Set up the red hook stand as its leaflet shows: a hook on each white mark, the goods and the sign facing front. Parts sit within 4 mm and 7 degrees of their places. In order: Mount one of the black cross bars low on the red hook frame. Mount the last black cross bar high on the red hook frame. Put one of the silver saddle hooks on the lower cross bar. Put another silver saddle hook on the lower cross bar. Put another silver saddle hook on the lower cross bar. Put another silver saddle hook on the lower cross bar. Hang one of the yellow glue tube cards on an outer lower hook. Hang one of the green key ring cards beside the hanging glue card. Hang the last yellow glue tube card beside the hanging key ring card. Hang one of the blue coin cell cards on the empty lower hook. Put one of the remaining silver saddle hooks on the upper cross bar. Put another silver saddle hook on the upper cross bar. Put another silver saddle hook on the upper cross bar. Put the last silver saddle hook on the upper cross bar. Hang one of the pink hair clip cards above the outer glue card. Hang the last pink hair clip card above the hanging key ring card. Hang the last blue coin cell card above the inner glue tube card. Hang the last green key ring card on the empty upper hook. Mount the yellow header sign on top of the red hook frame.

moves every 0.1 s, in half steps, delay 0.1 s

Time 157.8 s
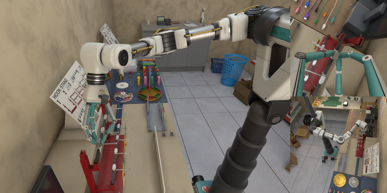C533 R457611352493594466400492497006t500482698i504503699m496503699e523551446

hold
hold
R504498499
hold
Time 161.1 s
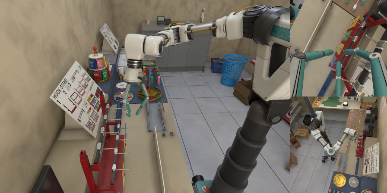C533 R485615397493597477400491496032t500477700i519511699m480511699e539554491

R564554594512500498500e563502574
R564554594512500498500
R564554594512500500500
R564554594512500500500
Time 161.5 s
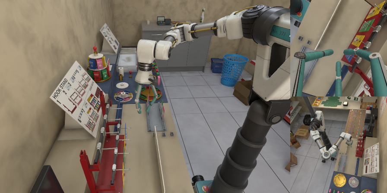C533 R497626417493599485400492495032t500477700i519511699m480511699e550555504

R564554596512500500500
R564552596510500499500
R566552596510500499500
R566550594510500499500
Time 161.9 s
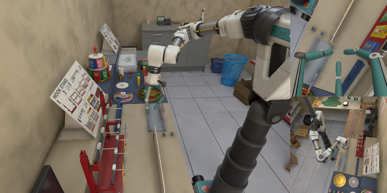C533 R509637435493599491400493495032t500477700i519511699m480511699e563555516

R568550593510500501500
R568550595510500501500
R568548593508500501500
R563548588506500499500
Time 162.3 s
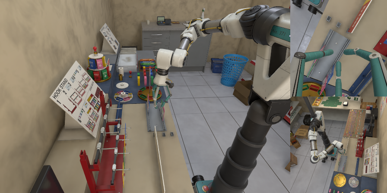C533 R520646453493600497400493494032t500477700i519511699m480511699e578552525

R556546577506500499500
R540544555
R525538531
R510524511
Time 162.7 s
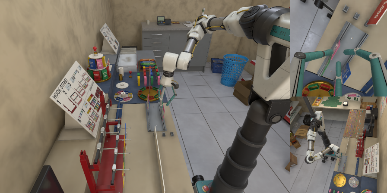C533 R529655467493600500400493494032t500477700i519511699m480511699e589548530

R504512501
hold
hold
hold
R501508496t500504500i498499500m502499500
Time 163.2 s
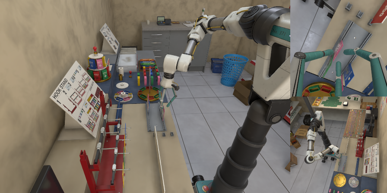C533 R530657468493600500400493494032t500477700i519511699m480511699e590548530

R501520496t500506500i496498500m504498500
R501524496t500506500i496498500m504498500
R502518498t500506500i496498500m504498500
R502510498t500506500i496498500m504498500e498496500
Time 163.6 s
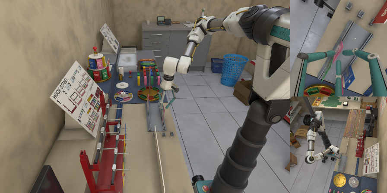C533 R530661467493600500400493494022t500484700i515509699m484509699e590550530

Rt500506500i496498500m504498500
Rt500506500i496497500m504498500
Rt500506500i496497500m504498500
Rt500506500i496497500m504498500
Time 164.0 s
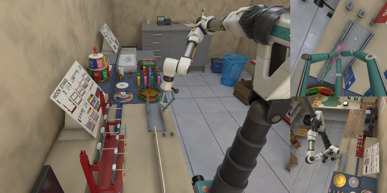C533 R529662467493600500400493494009t500492700i510506699m489506699e589550529

Rt500501499i499500500m504497500
Rm504497500
Rm505496499
Rt500504499i496497499m503498499
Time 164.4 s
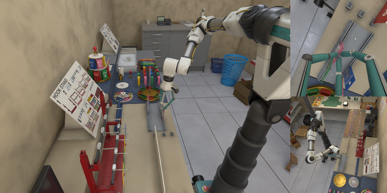C533 R529662467493600500400493494006t500492700i509506700m493505700e589550529

Rt500509497i491494496m507495496
Rt500513496i487492495m512492494
Ri488492495m512491494
Rt500512496m511491495
R502494498m510491495
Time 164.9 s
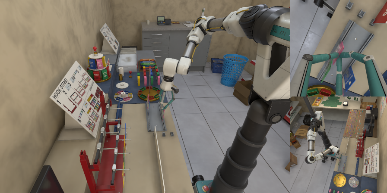C533 R529662467493600500400493494000t500495699i505505699m495505699e589550529

R504480497
R503462495
R500450484
R491446465
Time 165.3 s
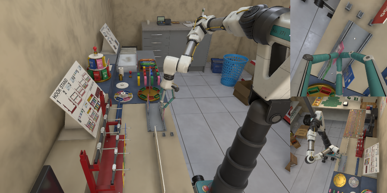C533 R530659467493600500400493494000t500495699i505505699m495505699e589549530

R478446434
R469446410
R463446396
R460446391500500498500e412530452
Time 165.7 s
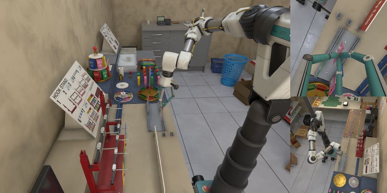C533 R525649456493600500400493494000t500495699i505505699m495505699e584551527

R459448387
R459452387
R459454387502500498500
R457456387i489492494m509490495
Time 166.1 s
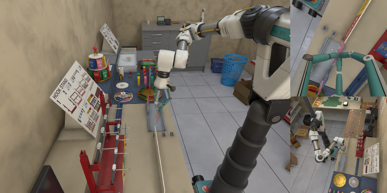C533 R518640436494600500400494494000t500495699i505505699m495505699e567557517

R455458385500500498500
R455462385e415508413
R455464383500500498500
R457466383
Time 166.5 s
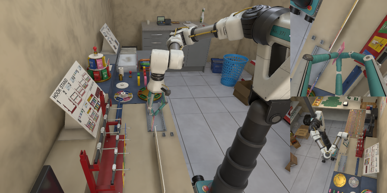C533 R510633416496600500400496494000t500494699i504505698m495504699e550561502

R457468383
R455468383
R455468385500500500500
R455468383e446484393
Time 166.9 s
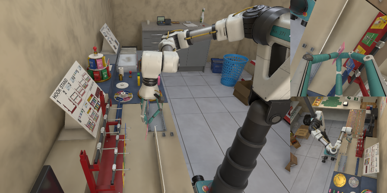C533 R501628395497600500400497494000t500494699i504505698m495504699e537561483

R453468384500500498500
R451468386
R448470388
R448472388
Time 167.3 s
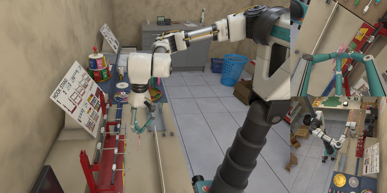C533 R493622374498600501400498494000t500494699i504505698m495504699e527558462

R446472395
R450474406
R454480432
R462488459t500512495i491492496m509491496
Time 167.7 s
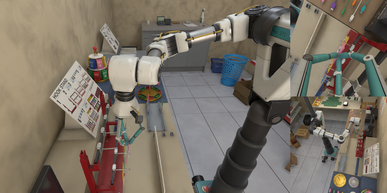C533 R483618356499600501400499494000t500494699i504505698m495504699e523554441

R475494481
R487496494
hold
hold
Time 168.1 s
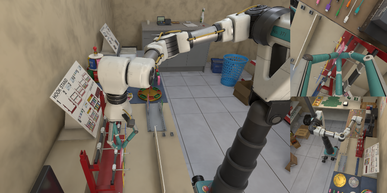C533 R478617353498600500400498494000t500494699i504505698m495504699e523552434

hold
R493498497503494493500
R481498495506488487500
R471498492506488487500
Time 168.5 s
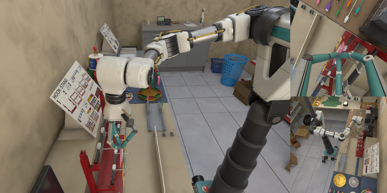C533 R478617353499600501400499493000t500494699i504505698m495504699e523552433

R469500492
R467500495
R467500497
R469502498
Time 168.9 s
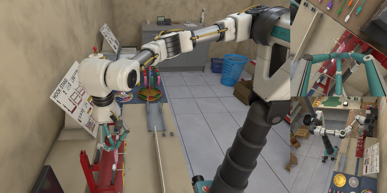C533 R472618352505600503401505488000t500494699i504505698m495504699e523549424

R473504498
R486502498500500502500
hold
R502498498
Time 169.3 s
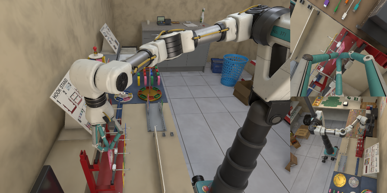C533 R467618352505600503401505488000t500494699i504505698m495504699e524547420

hold
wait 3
Rt500506498i495496498m504495498
Rt500499500i500500501m500500501
R504496497i501500500m499500500
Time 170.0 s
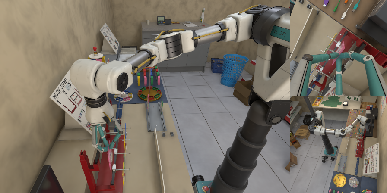C533 R467618352504600503401504488000t500494699i504505698m495504699e524547420

R504494499t500499500i501500500m499501500
R504478499t500499499i502501499m498501499e498486500
R507464507t500498500i503501500m497501500e494478511
R514462530t500490500i509504500m492504500
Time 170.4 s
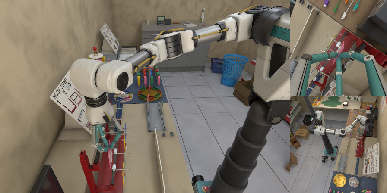C533 R467617352504600503401504488004t500492699i506506699m493506699e524547420

R523472559t500486500i512506501m489505500
R530486593t500489500i509504501
R535494614498502500500
R538502626i502500500e508520642
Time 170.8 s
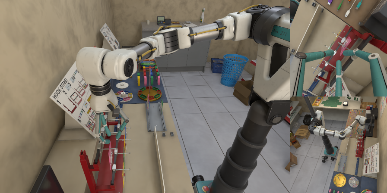C533 R470612361503600503401504488029t500479699i517511699m483510699e522546433

R539508628500502502500e518518639
R538514626e527516631
R538518622500500502500e534518624
R536522622e542516621
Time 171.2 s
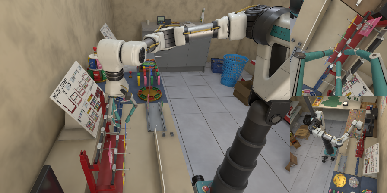C533 R476614384502600502401502489031t500478699i519511699m481511699e525550459

R536526622500502502500
R534532622
R535536620500502502500
R533538618
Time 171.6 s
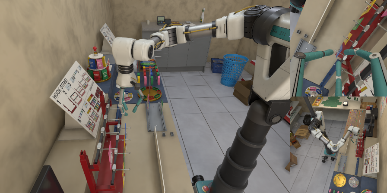C533 R482619406500600502400500490031t500478699i519511699m481511699e533553481

R533538618498502502500
R533540618498502502500e576502596
R533540620e578492592
R533540620501502504500
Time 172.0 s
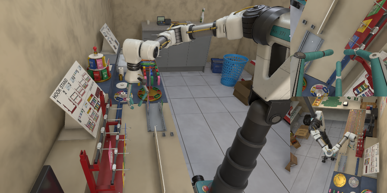C533 R487626428499600501400499491031t500478699i519511699m481511699e545555499

R533542618
R533542618501502504500
R533540618
R533540620500502502500
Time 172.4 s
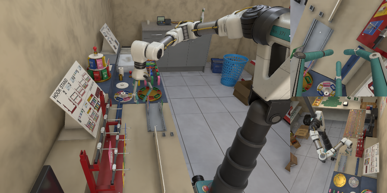C533 R492634450497600501400497492031t500478699i519511699m481511699e560553514

R533540620498502502500
R533540620
R532540621501502504500
R531542619
